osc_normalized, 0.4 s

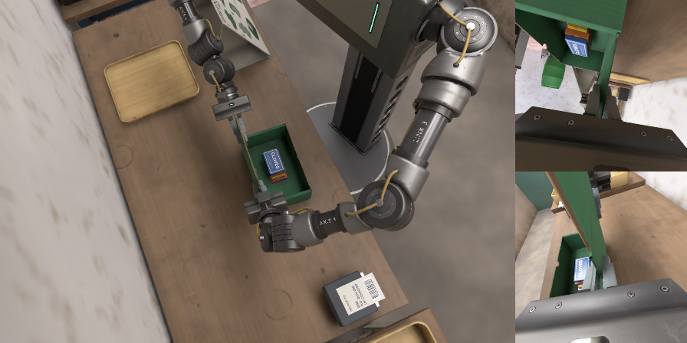R 459 -56 163, 33 80 -50, 92 -39 0, 7. L 522 88 162, -36 -79 -50, 91 -41 0, 8. Base. Camera 726 422 1325, -19 -30 -94, -74 66 -6

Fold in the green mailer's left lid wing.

[-0.055, -0.095, 0.056, -0.020, 0.020, -0.003, -0.20, 0.000, 0.000, 0.000, 0.000, 0.000, 0.000, 0.92, 0.000, 0.000, 0.000]
